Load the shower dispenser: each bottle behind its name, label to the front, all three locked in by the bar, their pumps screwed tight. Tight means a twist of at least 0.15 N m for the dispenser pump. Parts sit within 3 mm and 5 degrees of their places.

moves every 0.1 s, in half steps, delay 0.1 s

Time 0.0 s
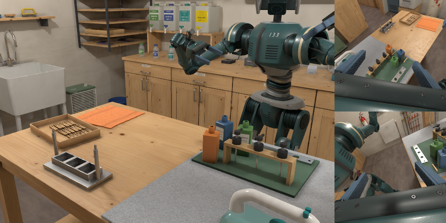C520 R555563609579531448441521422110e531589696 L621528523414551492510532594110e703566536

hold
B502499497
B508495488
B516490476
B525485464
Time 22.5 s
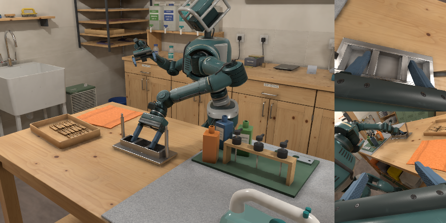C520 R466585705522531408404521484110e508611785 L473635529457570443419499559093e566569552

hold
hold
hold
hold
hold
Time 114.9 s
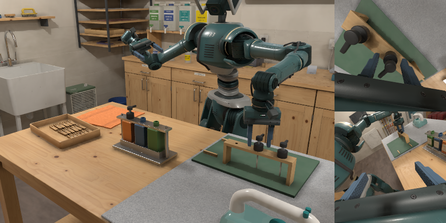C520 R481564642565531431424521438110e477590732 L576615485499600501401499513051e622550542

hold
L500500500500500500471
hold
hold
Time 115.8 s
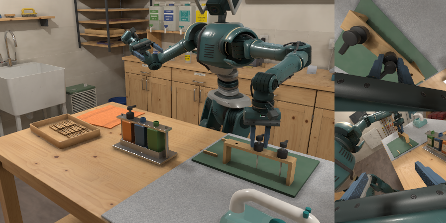C520 R481564642565531431424521438110e477590732 L576615485499600500401499513031e622550542

L500472500
L500450500
L500432500
L500422500
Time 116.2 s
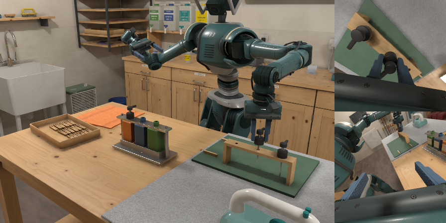C520 R481564642565531431424521438110e477590732 L576607485499600500401499513031e623549542

L500424500
L500442500
L500462500
L500482500
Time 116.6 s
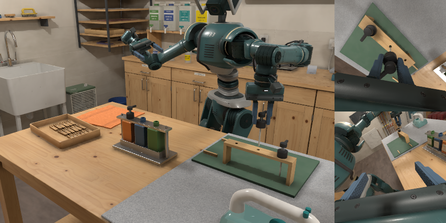C520 R481564642565531431424521438110e477590732 L576594485499600500401499513031e623549542

hold
hold
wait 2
L489500505
L474498511
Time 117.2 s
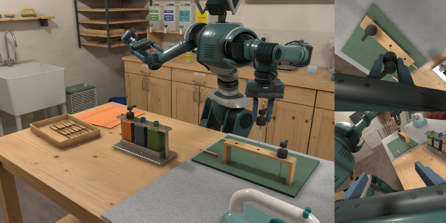C520 R481564642565531431424521438110e477590732 L576592485499600501401499513031e622549542

L454494521500498500500
L437492529500494500500
L418490538500494500500
L407488544500494500500
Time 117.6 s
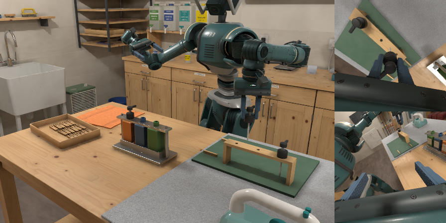C520 R481564642565531431424521438110e477590732 L565591490499600500401499510031e619549541

L402488548500494500500
L402488548501492501500
L402488545501492501500
L401488546500494500500
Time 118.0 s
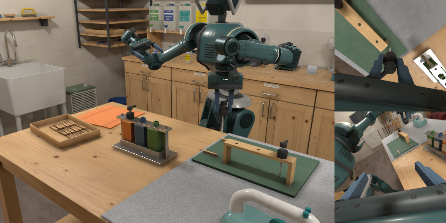C520 R481564642565531431424521438110e477590732 L545588500499600501400499506031e609550536

Re500500500 L401488546500494500500e427498484
L401488546500494500500
L402486545501492501500
L402490548501492501500
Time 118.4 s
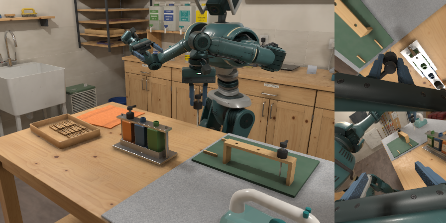C520 R481564642565531431424521438110e477590732 L524586509500600501400500501031e594550533

L401488546499494501500
L401488546499494501500
L401488546500494500500
L404488547500494500500
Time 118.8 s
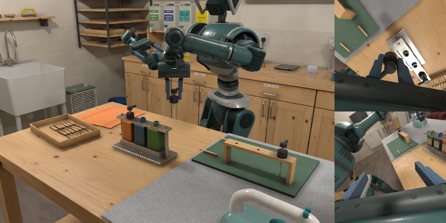C520 R481564642565531431424521438110e477590732 L503583519499600501400499496031e576550533

L404490547500494500500
L407492544499492501500
L421498536499494501500
L440504529500496500500
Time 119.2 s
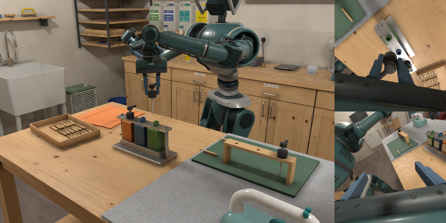C520 R481564642565531431424521438110e477590732 L483581528500600501400500491031e556548538

L460508519501498501500
L477508511
hold
L499502501
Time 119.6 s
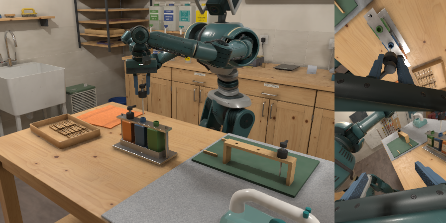C520 R481564642565531431424521438110e477590732 L476583532499600502401499489031e547548542

hold
hold
L500506500499498499500
L499514499
L499524499
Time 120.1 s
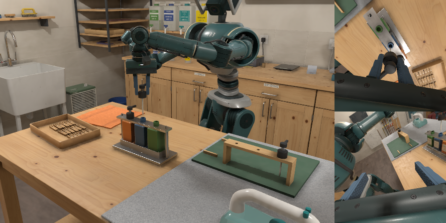C520 R481564642565531431424521438110e477590732 L476583532499600501401500489031e547548542

L499534499
L500550500499498501500
L500564500
L501568499500500500500
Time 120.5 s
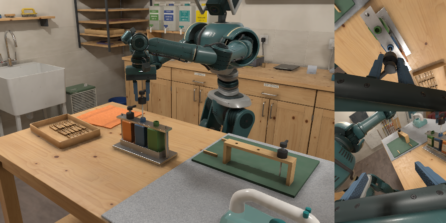C520 R481564642565531431424521438110e477590732 L475590532499600500401500488031e548551541

L501566499
L501552499
L500536500
L500518500
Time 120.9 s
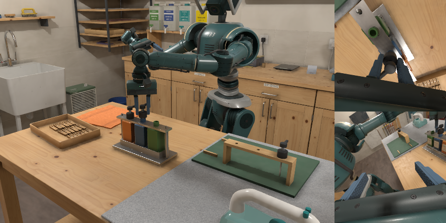C520 R481564642565531431424521438110e477590732 L476604532500600500401500488031e549557541

L500512500
hold
hold
hold
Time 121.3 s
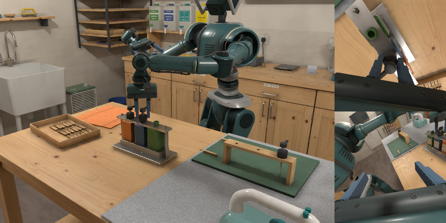C520 R481564642565531431424521438110e477590732 L475606531499600500401500488031e549558541

L500504500500532500500
L500504500500566500500
L500504500500592500500
L500504500500604500500
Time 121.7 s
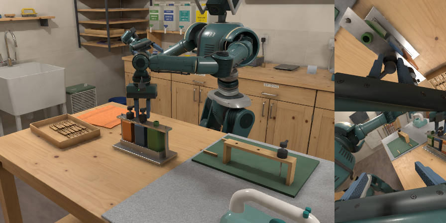C520 R481564642565531431424521438110e477590732 L475606531499600501402499518031e549558541

L500504500500608500500
L500504500500608500500
L500504500500610500500
L500504500500610500500
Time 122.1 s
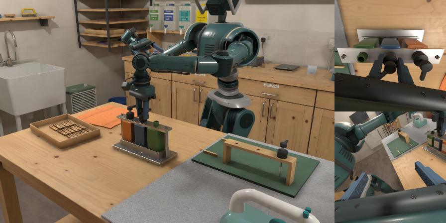C520 R481564642565531431424521438110e477590732 L475606531499600500442499581031e549558541

L500504500500610500500
L500504500500610500500
L500504500500610500500
L500504500500610500500
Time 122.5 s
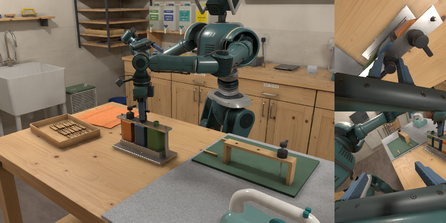C520 R481564642565531431424521438110e477590732 L475606531499600500517500599031e550557541

L500504500500610500500
L500504500500610500500
L500504500500610500500
L499504499500608500500
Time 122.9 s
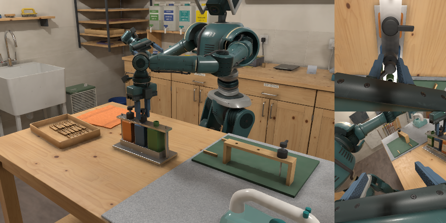C520 R481564642565531431424521438110e477590732 L475606531499600500582500558031e550557541

L499504499500608500500
L499504499500610500500
L499504499500610500500
L499504499499610499500
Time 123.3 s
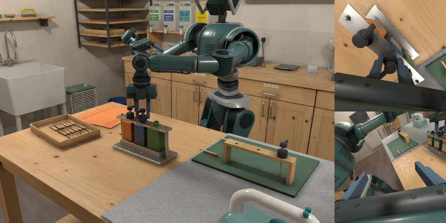C520 R481564642565531431424521438110e477590732 L475607531499600501599501483031e550557541

L500504500499610499500
L500504500500608500500
L499504499500598500500
L499504499500584500500
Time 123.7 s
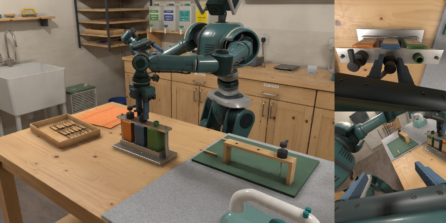C520 R481564642565531431424521438110e477590732 L475607531499600501559501419031e550556541

L499504499499552499500
hold
hold
hold
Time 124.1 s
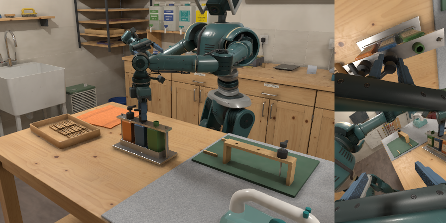C520 R481564642565531431424521438110e477590732 L475607531500600501532501405031e549556541

L500500500500500500500
hold
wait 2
L499502499500500500540
L499504499500500500540
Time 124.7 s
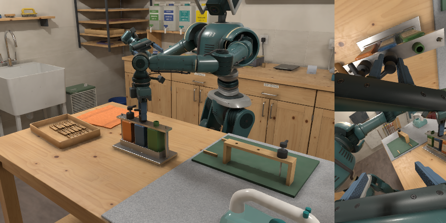C520 R481564642565531431424521438110e477590732 L475607531500600501532501405031e549556541

L500504500500502500540
L500502500500502500532
L500500500
hold
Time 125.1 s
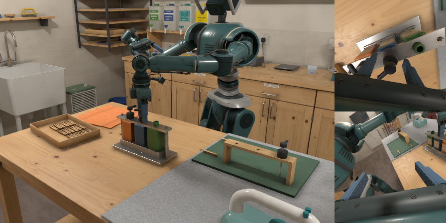C520 R481564642565531431424521438110e477590732 L475607531500600501532501405064e549556541

hold
hold
L500500500500488500500
L500500500500458500500
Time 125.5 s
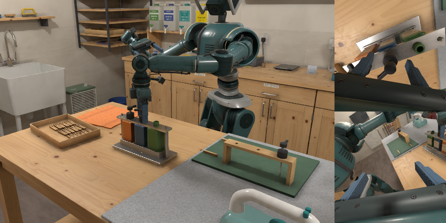C520 R481564642565531431424521438110e477590732 L475607531500600501532501405074e549556541

L500500500500428500500
L500498500499408499500
L500498500499398499500
L500498500499394501500
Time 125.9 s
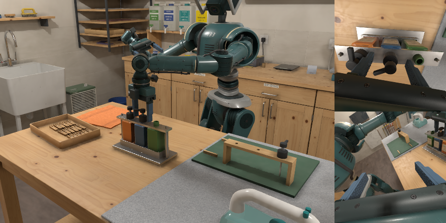C520 R481564642565531431424521438110e477590732 L475607531500600501576500435074e549557541

L500500500499392501500
L500500500500392500500
L501500501500392500500
L501500501500394500500
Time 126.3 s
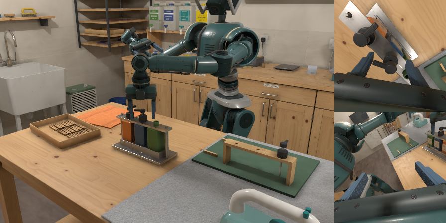C520 R481564642565531431424521438110e477590732 L475607531500600500600500508074e549557541

L501500499500394500500
L499500499499394501500
L500500500499392501500
L500500500500392500500
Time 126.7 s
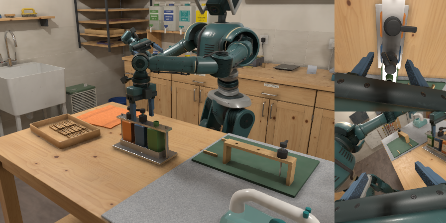C520 R481564642565531431424521438110e477590732 L475607531500600500566500575074e549558541

L500500500500394500500
L499500501499394501500
L500500500499394501500
L501500499500392500500
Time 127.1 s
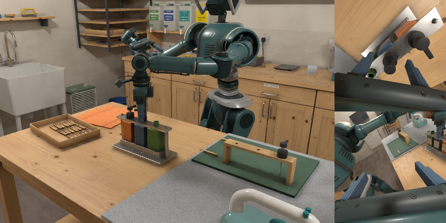C520 R481564642565531431424521438110e477590732 L475607532500600500494500600074e549559541

L501500499500392500500
L500500500500394500500e500498500
L500500500500394500500
L500500500499392501500
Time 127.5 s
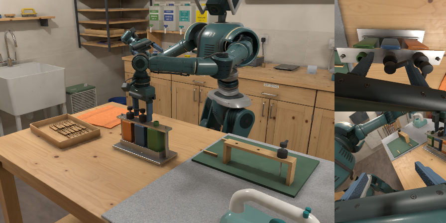C520 R481564642565531431424521438110e477590732 L475607531500600500426500567074e549559541

L500502500499394501500
L500500500500394500500
L500500500500394500500
L499500501500392500500
